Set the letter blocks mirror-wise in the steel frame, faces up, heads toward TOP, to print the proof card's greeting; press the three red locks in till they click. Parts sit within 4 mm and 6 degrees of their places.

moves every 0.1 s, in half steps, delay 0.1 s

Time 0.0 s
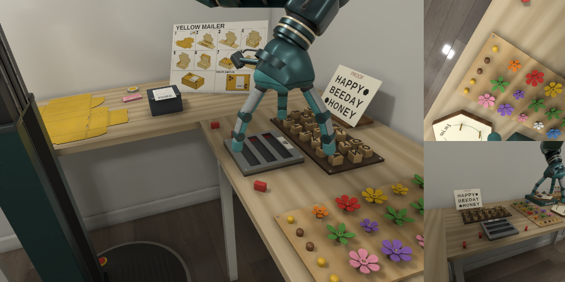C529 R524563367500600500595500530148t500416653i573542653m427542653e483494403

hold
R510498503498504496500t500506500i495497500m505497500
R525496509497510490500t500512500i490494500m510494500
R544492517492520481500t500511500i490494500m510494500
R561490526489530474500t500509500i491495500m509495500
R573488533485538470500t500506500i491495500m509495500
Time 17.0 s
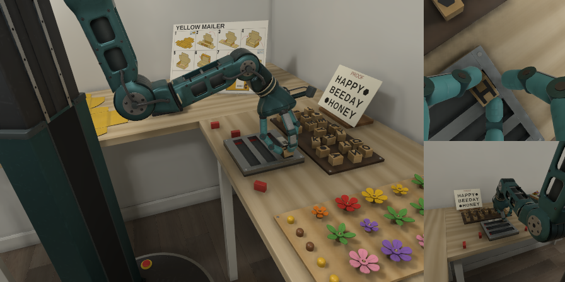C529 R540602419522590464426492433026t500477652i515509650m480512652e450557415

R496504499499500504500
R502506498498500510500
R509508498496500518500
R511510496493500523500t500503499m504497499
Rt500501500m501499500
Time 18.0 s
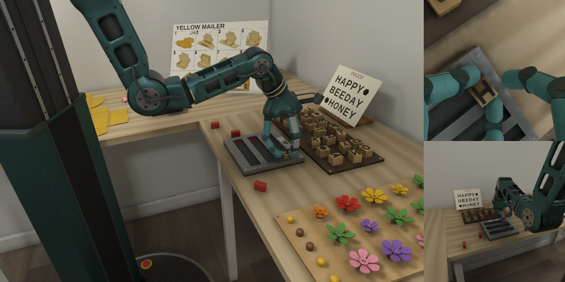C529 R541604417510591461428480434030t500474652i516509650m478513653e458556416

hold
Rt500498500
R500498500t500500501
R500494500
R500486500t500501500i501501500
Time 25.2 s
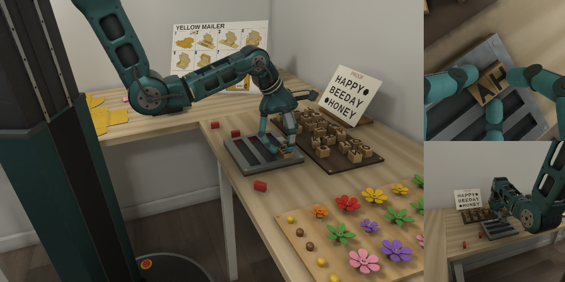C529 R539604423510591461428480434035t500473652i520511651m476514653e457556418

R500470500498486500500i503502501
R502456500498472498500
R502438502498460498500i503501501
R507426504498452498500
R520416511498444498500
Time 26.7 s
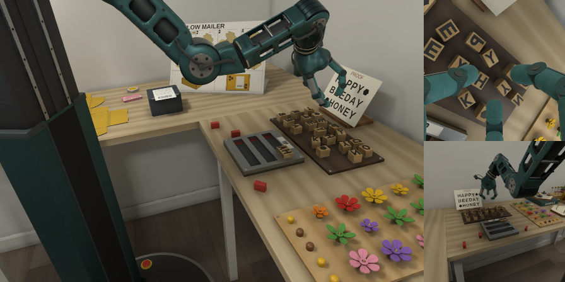C529 R576580446548587502547476415038t500473652i524514652m476514653e494537420

R535500520498462498500
R516500510500478498500
hold
R498500500500498500500
hold
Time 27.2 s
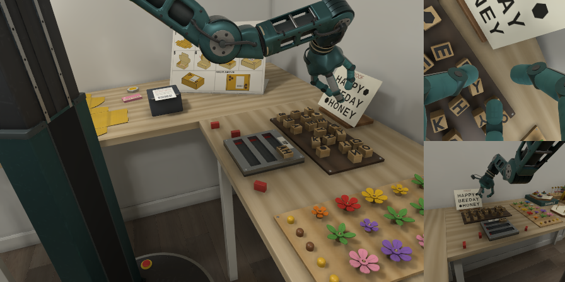C529 R582579450548587513564475427038t500473652i524514652m476514653e500531421

hold
R500502500
R500510500e500510500
R500526500e500526500
R500542500e500540500
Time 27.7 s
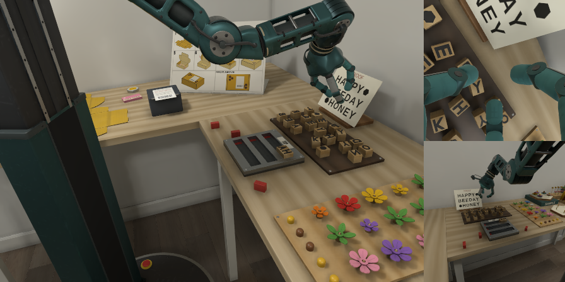C529 R582582450548587513564475428038t500473652i524514652m476514653e500533421

R500552500e500546500
R500554500e500546500
R500550500e500544500
R500544500e500544500
R500536500e500544500
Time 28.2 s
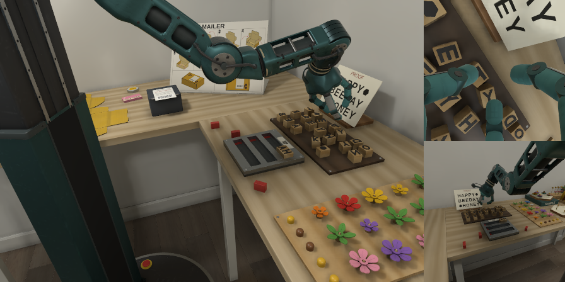C529 R582595450548587513564475428038t500473652i524514652m476514653e500544421

R500522500e502536500
hold
hold
hold
hold
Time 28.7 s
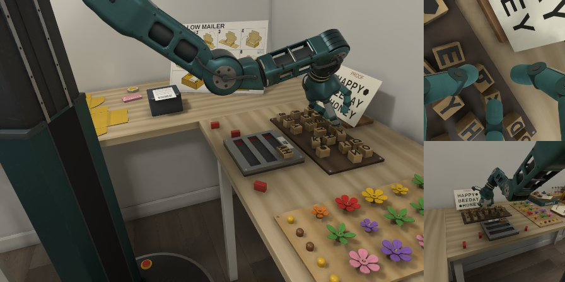C529 R582597450548587513564475428038t500473652i524514652m476514653e500549421

hold
R506512499
R512524501500502500500
R514528501
R510522502
R504518501
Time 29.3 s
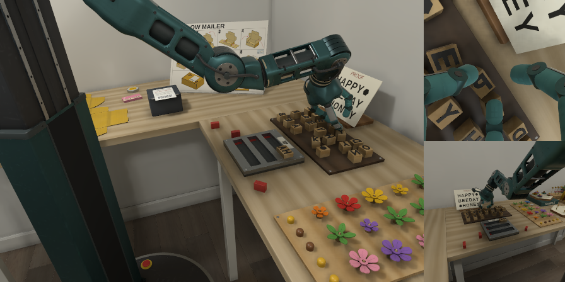C529 R584601450548587513564475427036t500473652i524514652m478513652e502547421

R502518500t500502500i498499500m499500501
Rt500501500
R500516498t500504499i494497498m500500501
Rt500504499m500500501
Rt500505498i495497498
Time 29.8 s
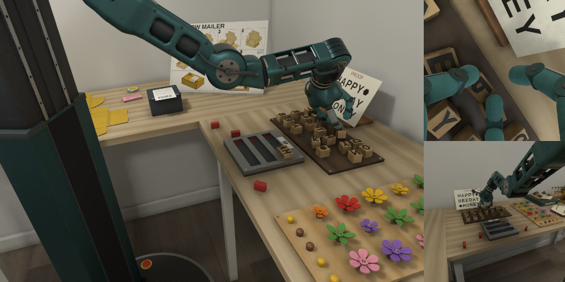C529 R585603451549586512564474427028t500474652i520512651m484509649e503546421

Ri498499499
Rt500504499
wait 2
Rt500502499
Rt500500499m499500500
Rt500499500i501501500
R498510500t500499500i502501500m498501500
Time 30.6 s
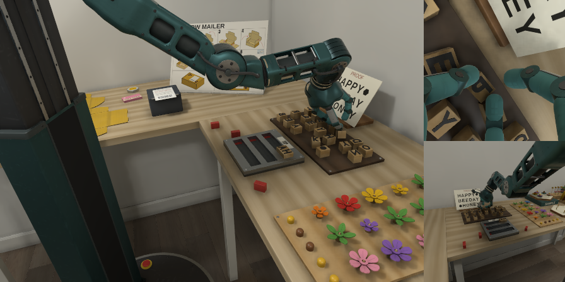C529 R585603450549586512564474427026t500473652i517510650m485509649e503546421

hold
hold
R498504500
Rm497502502
hold
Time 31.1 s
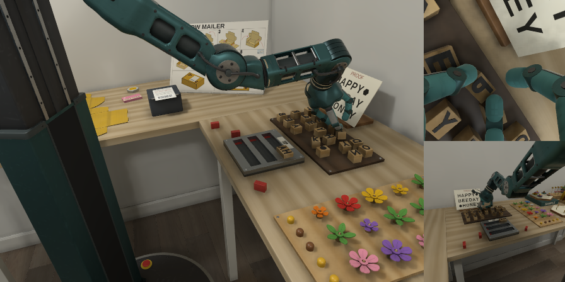C529 R585603450549587512564475427029t500472652i519511650m484509649e503546421

hold
R498500500m496502502
R498494500
R498482500m496502502
R498470500
R493472496i503502501m497502501
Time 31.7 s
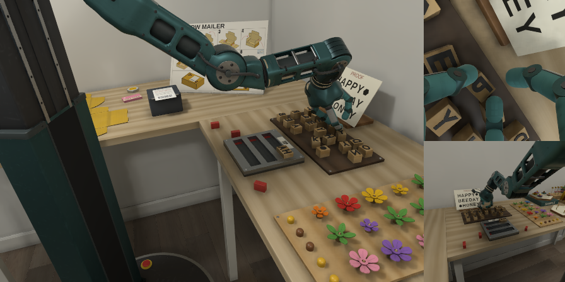C529 R584601450548587512564475427031t500472652i519511650m481511651e502547421

R485484495i504502502m497502501
R486494497i504502502m497502501
R494498499
Ri502501501m498501501
hold
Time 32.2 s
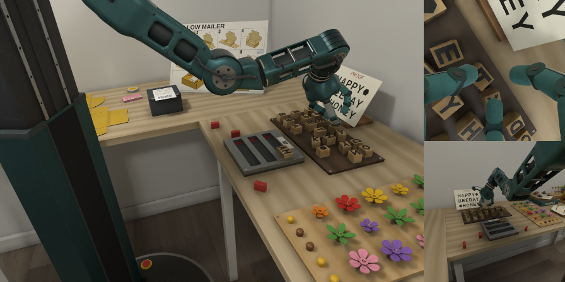C529 R582598450548587513564475427037t500472652i523513652m477513652e500549421

R500502500500498500500
R505512503500492500500
R511522505500486500500
R513526505500488500500
R509522504
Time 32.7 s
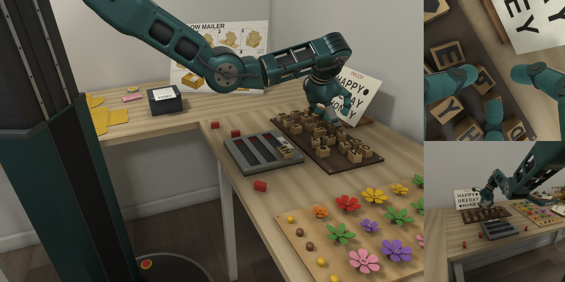C529 R583601450547587516568475431038t500472652i524514653m476514652e503546421

R503516503
R500516500t500502500i497499500m499500501
R498516498t500504500i496498500m500500502
R498514498
Rt500500499m497502502
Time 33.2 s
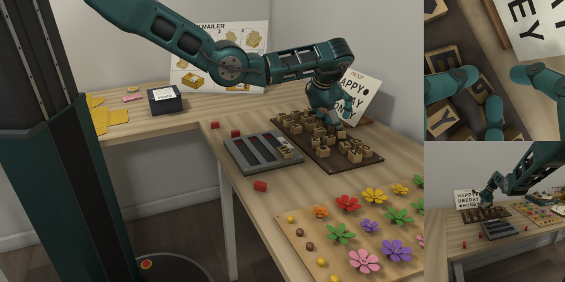C529 R584603451548586516569475432030t500474652i521512653m483510650e504545421

Rt500503499i495497498m501500500
hold
Rt500505499m501499500
Rt500504499
hold
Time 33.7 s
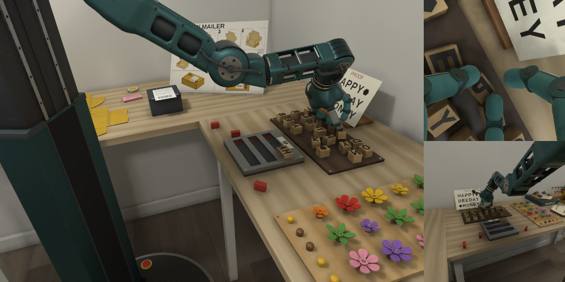C529 R584603451548586516569475432025t500474652i516509651m484509650e504545421

Rt500503499
Rt500501500m501500500
Rt500499500i501500500m499500500
Rt500499500i502501500m499501500
Rt500498500i503501500m498501500
Rm497502501
hold
R500506502m496502501
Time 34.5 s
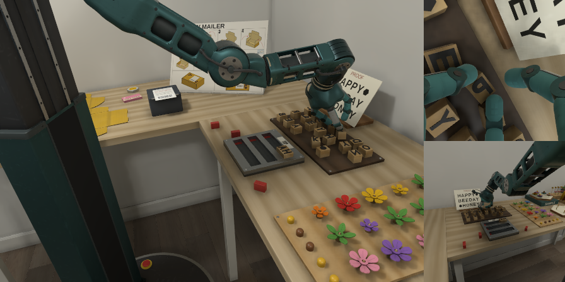C529 R585603451548587516569475432029t500472652i518511651m484509649e504545421

Rm495503502
Rt500500499
R498504500
Rm495503503
Rm495503503
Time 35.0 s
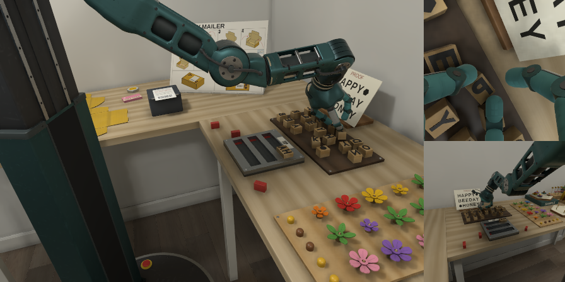C529 R585603451548587516569475432030t500472652i519511651m483510649e504545421

Rt500502501m494503503
R498502500
R498496500
R498482500m494503502
R498472500500500500500
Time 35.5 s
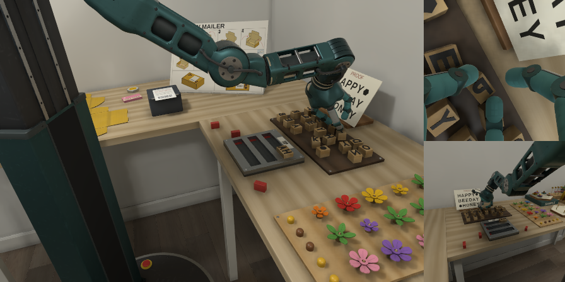C529 R584602451547587516569475432032t500473652i519511651m479512651e504545421

R491472496t500499500i503502501m499501500
R483484494i504503501
R487494495
Ri503502501m499500500
R500500500
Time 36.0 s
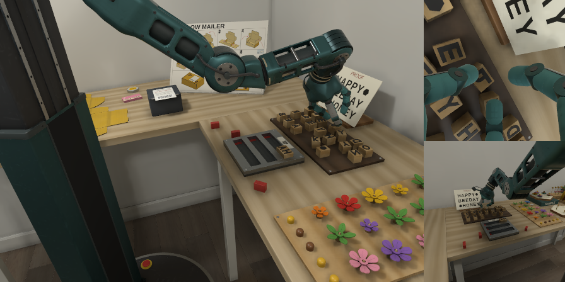C529 R582598450547587516569475432037t500473653i522513652m477513652e502548421

hold
R500502502
R505512503
R511522505500498500500
R513524505
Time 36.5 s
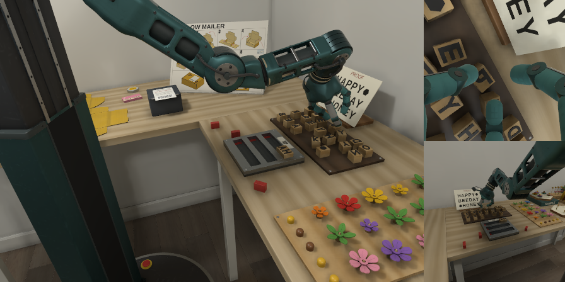C529 R583599450547587516569475432038t500473653i523514652m476514652e503546421

R509522504
R506516501
R502514500t500503500i498499500m501500501
Rt500505500i496498500m501499501
R500510500m501500502
